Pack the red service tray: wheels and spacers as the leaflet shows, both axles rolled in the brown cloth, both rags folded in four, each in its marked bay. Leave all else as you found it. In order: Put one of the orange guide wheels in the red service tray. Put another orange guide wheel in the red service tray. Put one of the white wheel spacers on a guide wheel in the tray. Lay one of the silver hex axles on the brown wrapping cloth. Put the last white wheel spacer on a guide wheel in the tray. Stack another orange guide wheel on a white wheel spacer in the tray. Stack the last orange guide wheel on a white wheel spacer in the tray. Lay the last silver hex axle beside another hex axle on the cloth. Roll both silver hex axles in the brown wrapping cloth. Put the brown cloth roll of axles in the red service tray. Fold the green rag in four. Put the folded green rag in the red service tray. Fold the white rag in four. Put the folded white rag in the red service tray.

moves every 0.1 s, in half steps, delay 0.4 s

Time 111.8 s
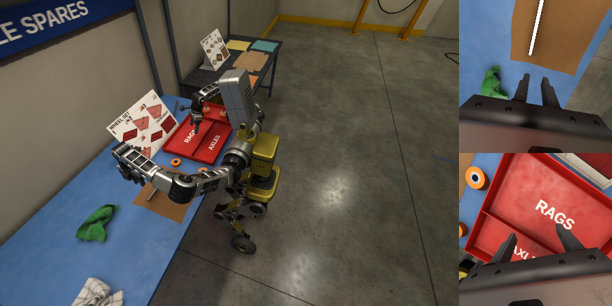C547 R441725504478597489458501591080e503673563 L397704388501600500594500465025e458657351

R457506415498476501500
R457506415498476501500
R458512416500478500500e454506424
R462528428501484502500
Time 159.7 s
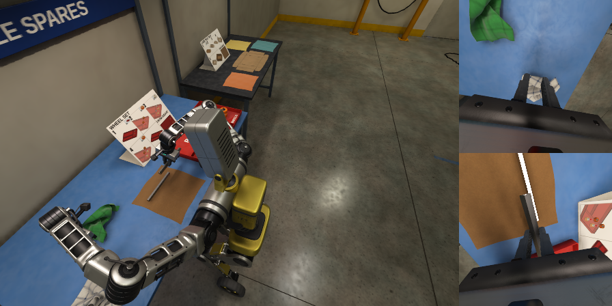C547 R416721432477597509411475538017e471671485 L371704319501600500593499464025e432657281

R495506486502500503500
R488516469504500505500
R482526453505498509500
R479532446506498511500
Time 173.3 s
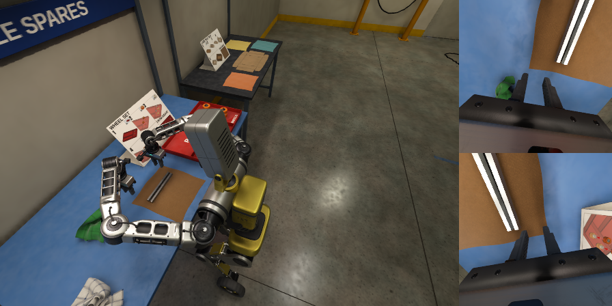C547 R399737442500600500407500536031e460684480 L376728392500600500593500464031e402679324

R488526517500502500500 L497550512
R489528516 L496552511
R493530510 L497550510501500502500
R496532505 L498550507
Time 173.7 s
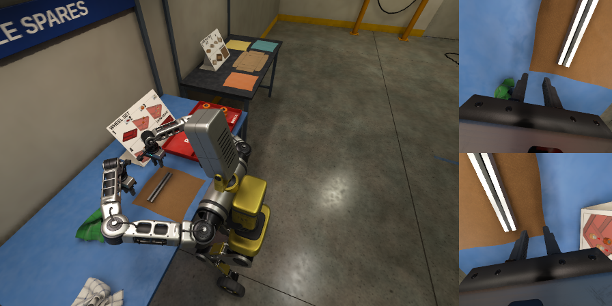C547 R398739443500600500407500536031e460685480 L376732392501600500593500464031e401681325

R498528501 L500544503
R500520500 L498534501
R500512500 L500518500
L500506500
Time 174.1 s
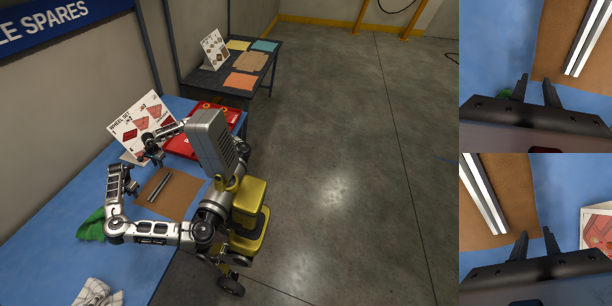C547 R395745446500600500407500537031e459688480 L375743395500600500593500464031e400686327

hold
L500500500
hold
R500502500 L500502500
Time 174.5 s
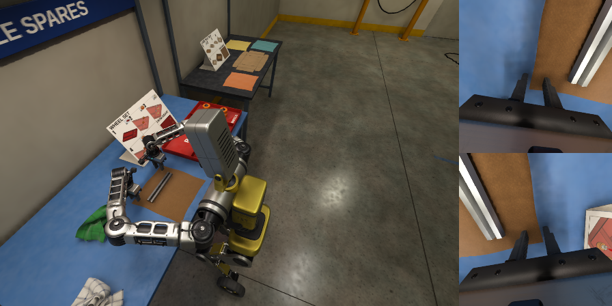C547 R395750447500600500407500537031e459690480 L375750395500600500593500464031e400690328

R500504500
R500506500 L500504500
R500506500
R500508500 L500504500
R500508500
L500504500
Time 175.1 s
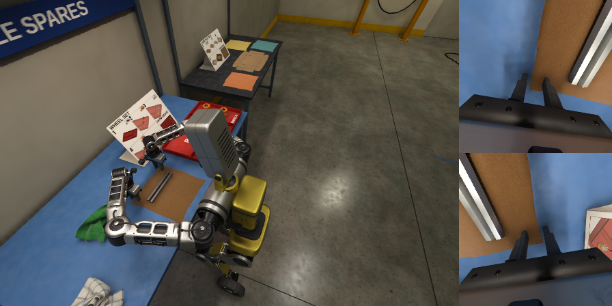C547 R395751447500600500407500537031e459691480 L375751395500600500593500464031e400690327

hold
L500504500
hold
hold
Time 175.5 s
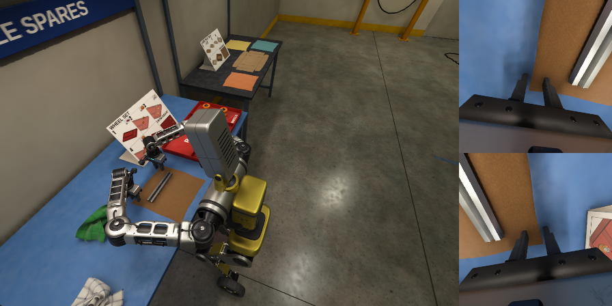C547 R395751447500600500407500537031e459691480 L375751395500600500593500464031e400690327

R502508499500500500497 L500504500500500500497
R503508498 L503504500
R506508498500500500497 L506504498500500500497
R506506498 L506504498
R506506498500500500497 L506504498500500500497
R508506497 L508504497
R508506497500500500497 L506504495500500500497
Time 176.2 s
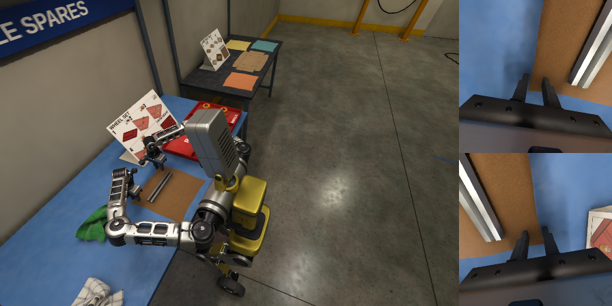C547 R396751446500600500407500537025e459691480 L375751395500600500593500464025e400690327

R507506500 L505504496
R507506500500500500497 L506506498499500498497
R504506499
R500506500500500500497 L502506499500500500497
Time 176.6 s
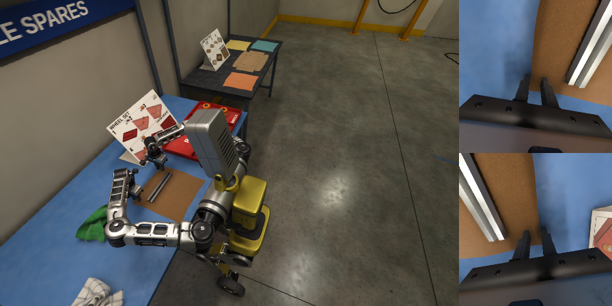C547 R397751446500600500407500537019e460691481 L377751395500600500593501463019e400690326

R500506500
R500506500500500500497 L500508500500500500497
hold
R498506501500500500497 L500506500500500500497
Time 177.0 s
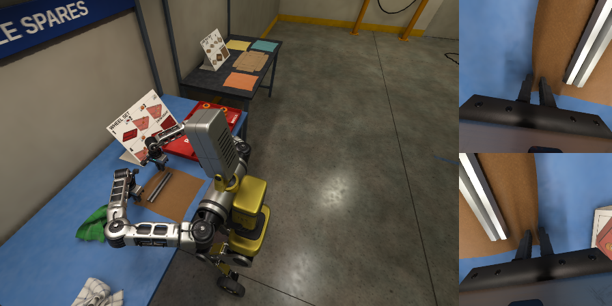C547 R398751445500600500407500537013e460691482 L378751394500600500593500463013e400690326

hold
R501506502500500500497 L499506498500500500497
hold
hold
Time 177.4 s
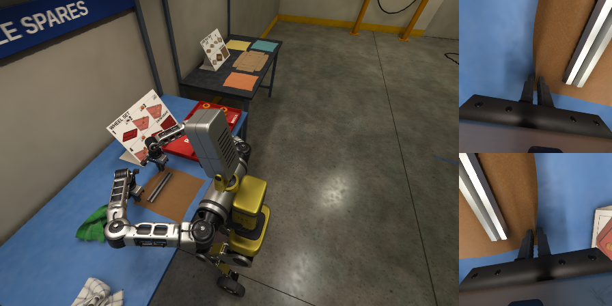C547 R398751445500600500407500537003e460691482 L378751394500600500593501464003e400690326

hold
R503500500 L502500499
R504492499501498502500 L506492498500500503500
R506482498502498503500 L509482495501500504500
R509472498504500505500 L512474496502500506500
R513472497503500508500 L512474496503500508500
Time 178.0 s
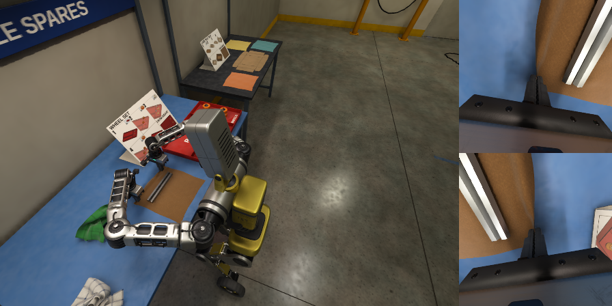C547 R398751445499600500407500537002e460691482 L378751394499600501593501463002e400690325

R515476496505498509500 L514476495503500508500
R516480495504500512500 L517478492505500509500
R518480494505500514500 L517480489505500514500
R519482495507500515500 L518482491505500514500
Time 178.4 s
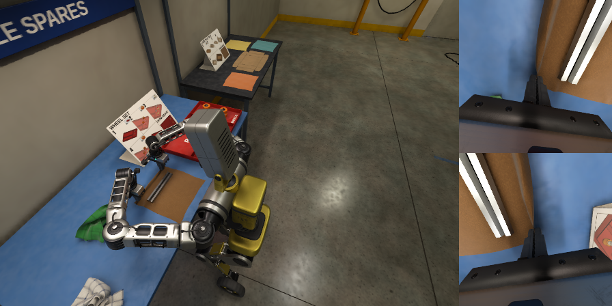C547 R399749445498600501407498536002e462689483 L379749394497600501593503463002e400688323

R521484494507500515500 L518484491505500514500
R522488493507500515500 L521488491505500516500
R522492493507500515500 L523492490506500518500
R524496494506500518500 L523496490506500518500
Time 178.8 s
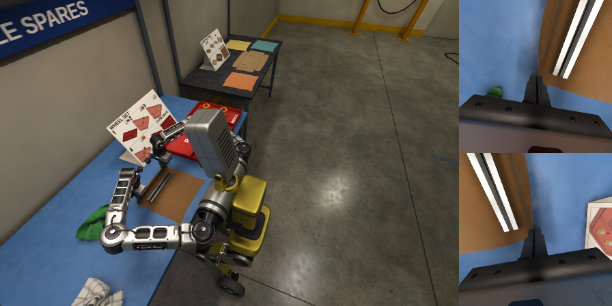C547 R403743444488599505407487536002e466685486 L383743392488599505592513464002e401685318

R524498492506500518500 L523500490506500518500
R522506493508500517500 L521504491506500518500
R521512494507500515500 L521510491507500515500
R521514494507500515500 L520514493507500515500
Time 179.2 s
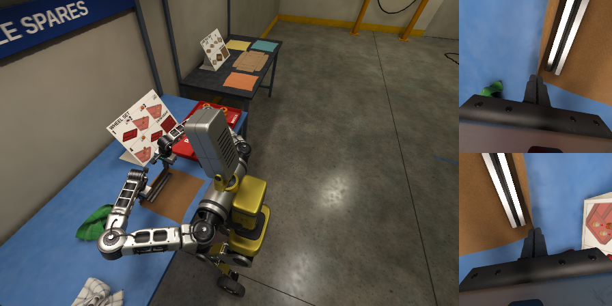C547 R408740442477597510410475535002e470683489 L388740390476597509590525465002e402683313

R520514493508500517500 L520516493506500518500
R518516494508500517500 L518518491506500518500
R516520495507500515500 L517518492507500515500
R514516495504500512500 L512516496504500512500e499500506
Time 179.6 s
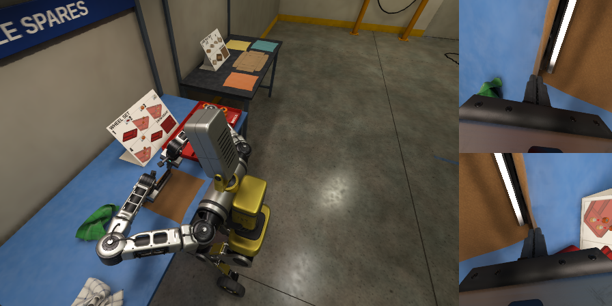C547 R413741441464592514414461533002e474683492 L392741388464592514586539466002e403683309

R510510497503500508500 L508510497502498509500e498500507
L504504499501500504500e498502501
R500502500501500502500
hold
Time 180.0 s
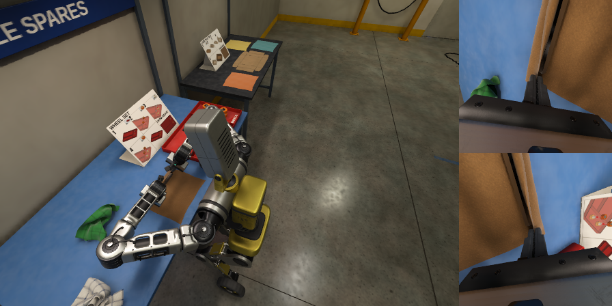C547 R417745439453586518419449530002e475685493 L397745387453586519580551468002e403685308

hold
R506502498500500500510 L503500498500500500510
R510502497 L509502495
R515502496e500492497 L514502495
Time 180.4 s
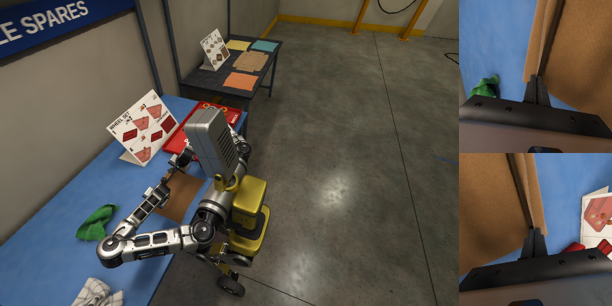C547 R418746439449584520422446530002e474686493 L398746387450584520578554469002e403685308

R516502495 L515504493
R517504492 L518504494
R517504492 L518504494
R518504494 L518504494
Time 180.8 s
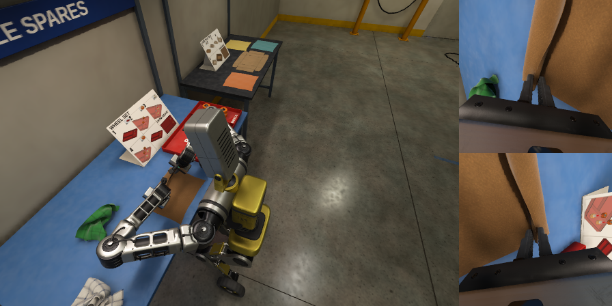C547 R419746438449584520422446530012e474686493 L399746386450584520578554469012e403685308

R518504494 L518504494
R518502494 L518502494
R517500492 L518500494
R514498495 L514500495
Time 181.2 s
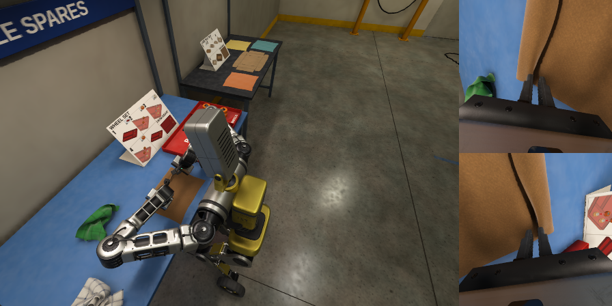C547 R423747437449584520422445530012e474685493 L402747385450584520578554469012e403685308

R509498495 L510500497
hold
hold
hold
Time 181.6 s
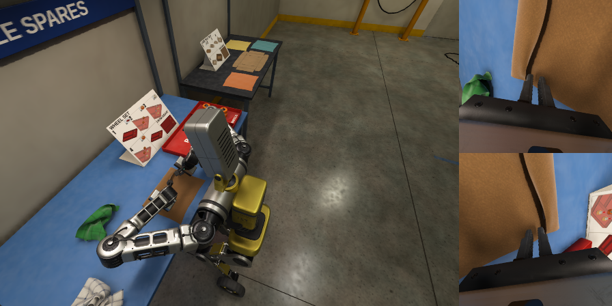C547 R427747436449584520422445530012e474686493 L406747383450584520578554469012e403685309

hold
B496500500
B487500500
R503500500 L502498499 B478500500
B479500500
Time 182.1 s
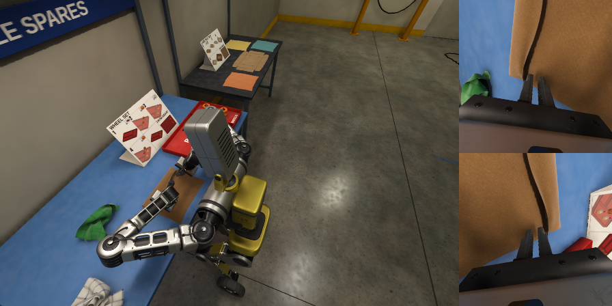C547 R428747435449584520422445530012e474685492 L407747383450584520578554469012e403685309

hold
hold
hold
hold
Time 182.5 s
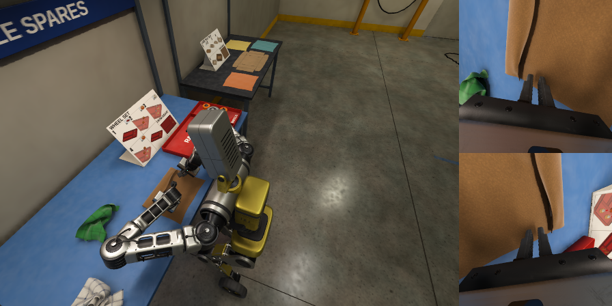C547 R432747433449584520422446530012e479685491 L412747381450584520578554469012e407685307

hold
hold
R506498498498500494519 L508498497498500494519
R515494493496500488500 L518494494496500488500
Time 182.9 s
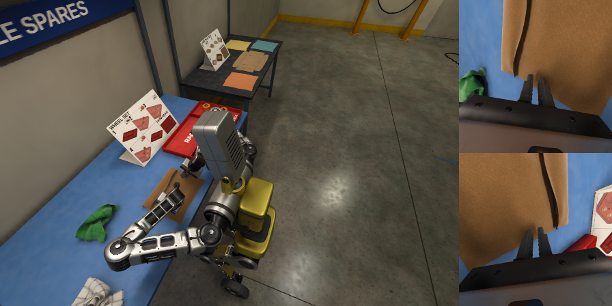C547 R435747433449584520422446530012e481686490 L414747380450584520578554469012e410685306

R521490489492500483500 L525490490494500482500
R527488486491502479500 L529488488491500479500
R529488485490502477500 L533488487490500477500
R529488485490500477500 L535488486490498477500
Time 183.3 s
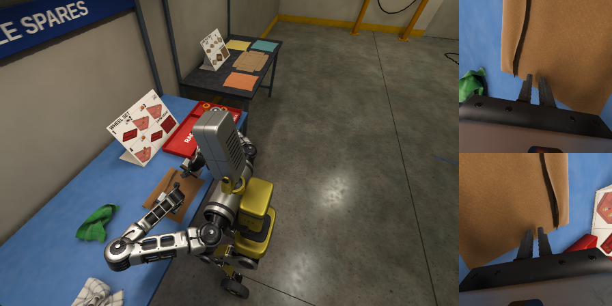C547 R435747432451585519421447530024e481685490 L415747380451585519579553469029e410685306

R533492484490500477500 L535492483490498477500
R538498481492500476500 L537498482492500476500
R543502477490500475500 L541502481492500476500
R546504475490500475500 L544504479490500477500
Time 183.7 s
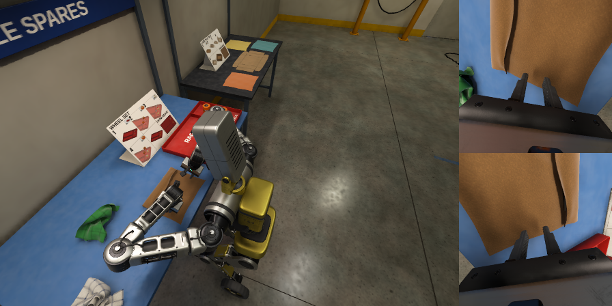C547 R441745429464592514414461534031e482683490 L421745377464592514586538466031e411683305

R547504476490500477500 L544504479490500477500
R546506477491500479500e495500496 L543506480492500476500e502502496
R537516482493500480500 L533516484493500480500
R525526486495500486500 L521526489495500486500
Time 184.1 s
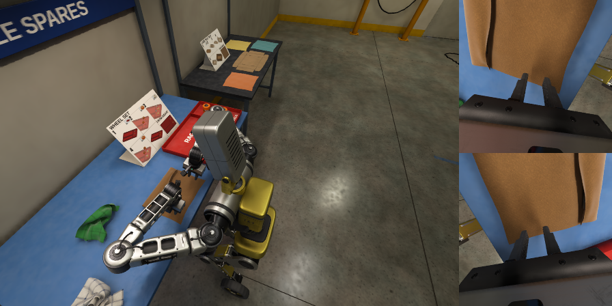C547 R449744425481598507409480536031e482683490 L430744373481598508591520465031e411683303

R512528493 L511530494
R504524499 L504524499
R500514500500500500500 L503514500
L500504500
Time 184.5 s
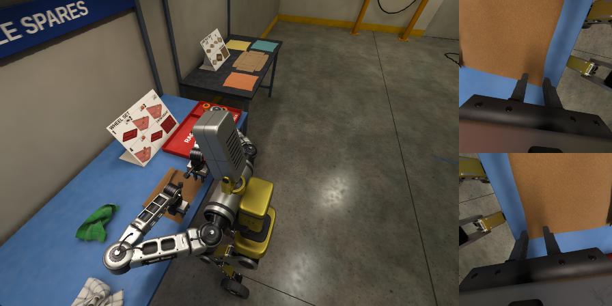C547 R459745421497600501407497536031e480684489 L439745369497600501593503464031e411684303

hold
hold
hold
hold
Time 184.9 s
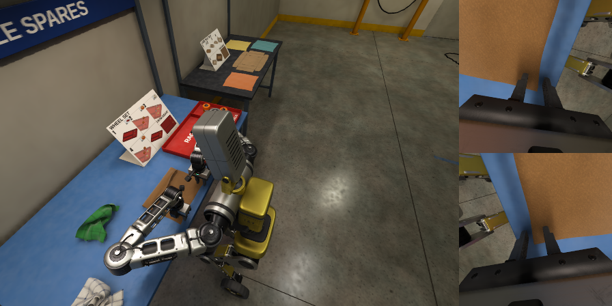C547 R460750420500600500407500536031e479687489 L440750369500600500593500464031e410687303

R500502500
L500502500
R500502500 L500504500
R500502500 L500504500
R500504500
L500502500
L500504500
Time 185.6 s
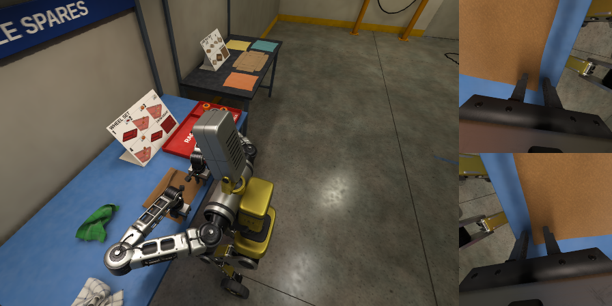C547 R460751420500600500407500536031e479687489 L440751369500600500593500464031e410687303

R500502500
L500504500
hold
hold
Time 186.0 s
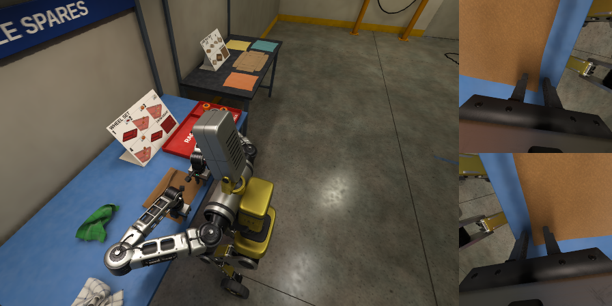C547 R460751420500600500407500536031e479687489 L440751369500600500593500464031e410687303

R498502501500500500497 L500504500500500500497
R496502501 L496504501
R494502502499500498497 L494504502499500498497
R494502502 L494504502
R492502503500500500497 L494504502499500498497
R492502503 L494504502
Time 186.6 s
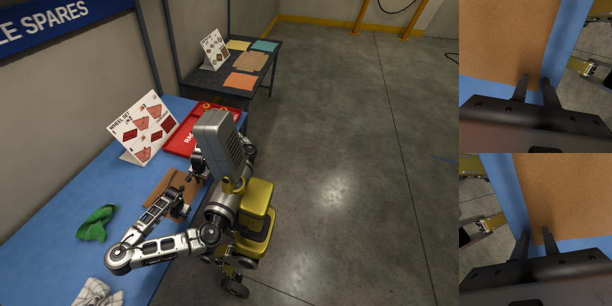C547 R460751420499600500407499536028e479688489 L440751369499600500593501464028e410687303

R492504503500500500497 L494504502500500500497
R492504503 L492504503
R494504502499500498497 L494504502500500500497
hold
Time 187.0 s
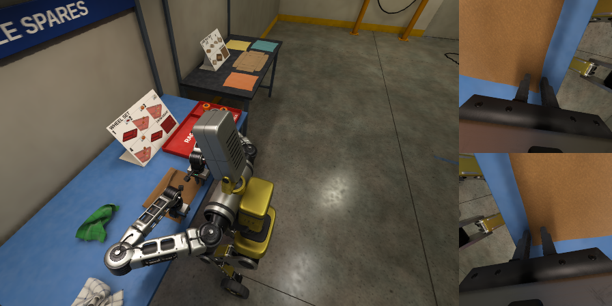C547 R459751420500600500407500536022e479688489 L439751369500600500593500464022e410688303

R500504500500500500497 L499504498499500498497
hold
R501504502502500499497 L500506500500500500497
hold
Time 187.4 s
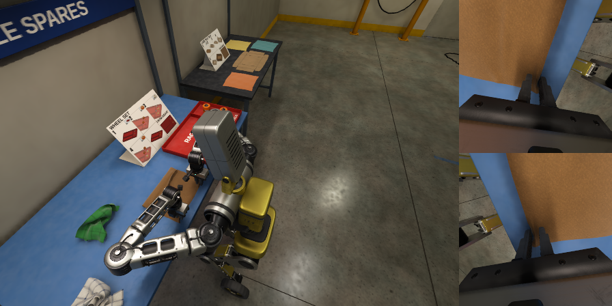C547 R457751421500600500407500536016e479688489 L438751370499600500593501464016e410688303

R500504500499500498497 L502504499499500498497
hold
L500506500500500500497
hold
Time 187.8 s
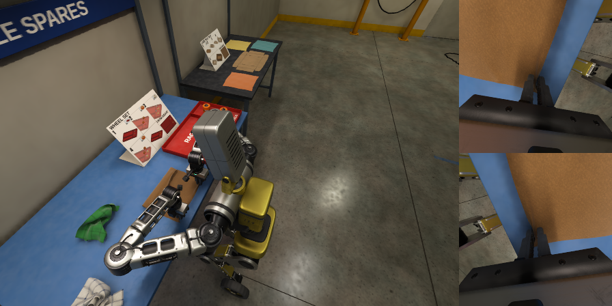C547 R457751421500600500407500537009e479688489 L437751370499600500593501464009e410688303

hold
R495494504 L493496500
R489482506 L487484503
R480470510500500500495 L480472507499502498500
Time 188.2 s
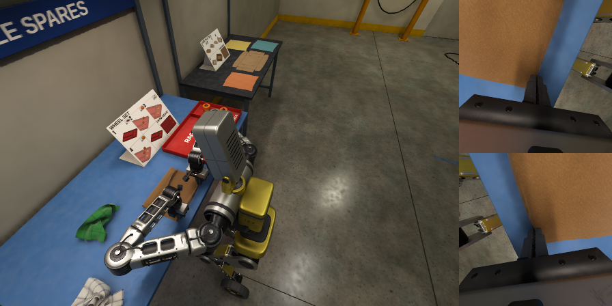C547 R457751421500600500407500537003e479688489 L437751370499600500593501464002e410688303

R475466514 L475466510
R469468516 L467468513
R465472517 L463472514
R463476518 L461476515500500500500
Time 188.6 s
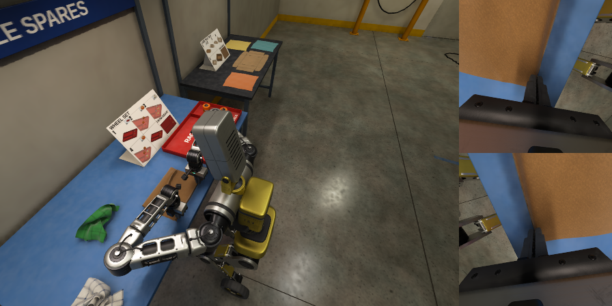C547 R456749421500600500407500537003e480687489 L435749370500600500593500464002e411687303

R461478518 L461476515
R459480519 L459478516
R459482519 L457482516
R456486519 L455488517
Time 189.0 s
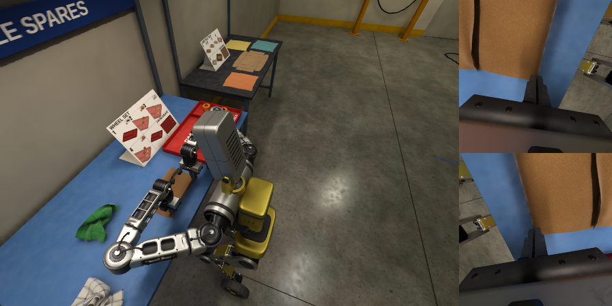C547 R449742425500600499407500537002e481684490 L428742373501600500593499463002e411685303

R456490519 L455492517
R456494521 L455492517
R456494521 L455492517e498492517
R455494520 L453494518
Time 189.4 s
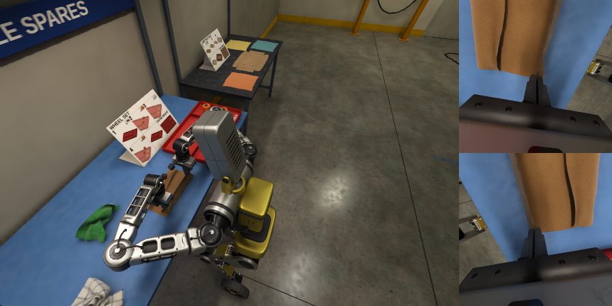C547 R440737428500600499407501537002e480684489 L419738377501600500593499463002e411683305

R455494520503500500500e485494487 L453494518
R455496520e485494487 L455496517
R456498521e485498487 L455498517
R456500521e485500487 L453500518
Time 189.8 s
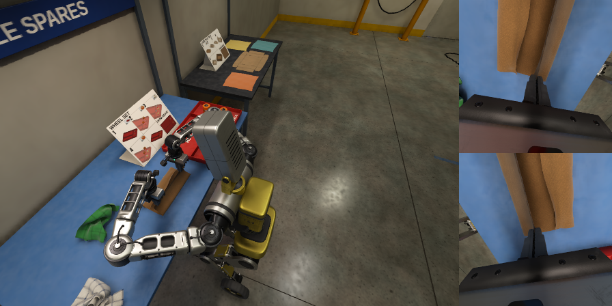C547 R430736433500600499407501536002e478684487 L409736381501600500593499463002e410683308

R455500520 L453500518
R455500520 L453500518
R455500520 L453502518
R455502520 L452502517
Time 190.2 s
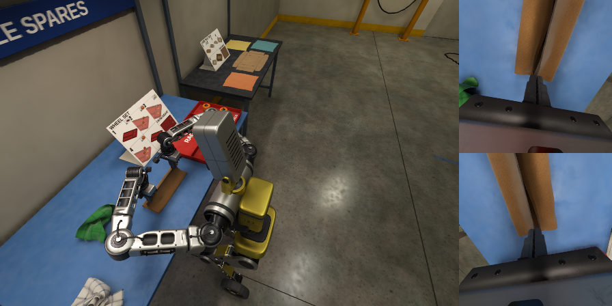C547 R420735437500600500407501536002e475683484 L399735385501600500593499463002e409683313

R453504521 L452504517
R453506518 L452504517
R456506519 L454504515
R464504515 L464504512
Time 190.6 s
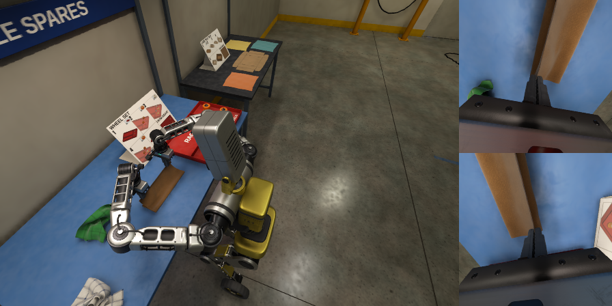C547 R410734441500600500407500536002e471683481 L390735389501600500593499463002e408683319

R476502511 L476504508
R488502507 L487502503
L496502501
hold
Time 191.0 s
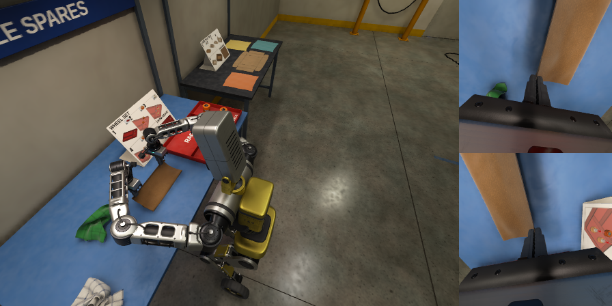C547 R400735444500600500407500536002e466685476 L380735393501600500593499463002e408684326

hold
hold
R495504504 L493502500
R489506506 L485504504
R483508508 L479506506
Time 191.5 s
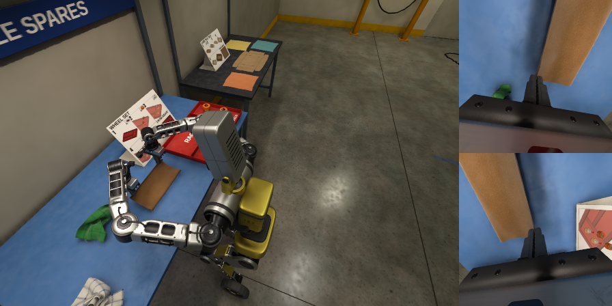C547 R398735445500600500407500536002e464685474 L378736394501600500593500463002e408685328

R477510510 L478508507498498501500
R476510511 L475510507
R477510510 L475510507
R477514510 L476512506
R480518510 L478516507
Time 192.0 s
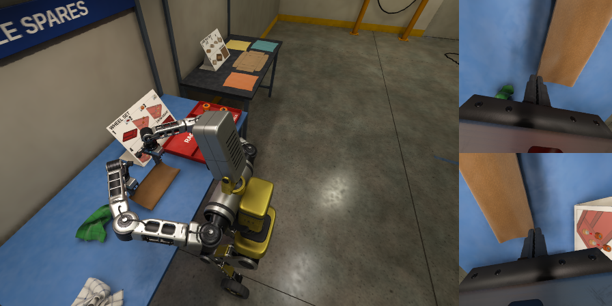C547 R396736446500600500407500536002e463686472 L375736395501600500593499463002e408686331

R480518510 L479518506
R482518509 L481520505
R483522508 L482522503
R488524507 L487524503
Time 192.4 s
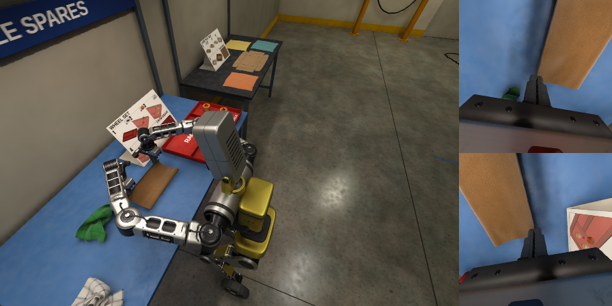C547 R391738448500600500407500536002e460687468 L370738397500600500593499464002e408687335

R490526507 L488526501
R492524503 L490524500
R495522504 L493520500
R498516504 L496514501
